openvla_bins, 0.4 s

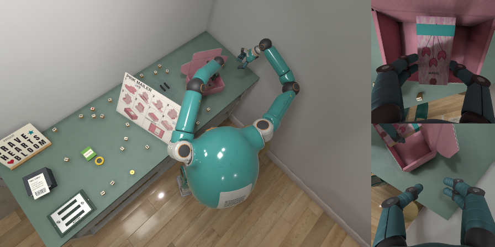R 365 -408 1461, -43 22 87, 16 -94 32, 40, tips 0 -29 145, 12 28 147, -12 28 146. L 154 -303 1508, -17 27 95, 94 -26 24, 59, tips 0 40 145, 12 -36 147, -12 -36 147. Base. Camera 2133, 12 -40 -91

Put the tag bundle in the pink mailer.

128 128 128 128 128 128 82 128 128 128 128 128 128 128 128 128 121 144 167 128 128 128 91 128 128 128 128 128 128 128 128 128 128 128 128
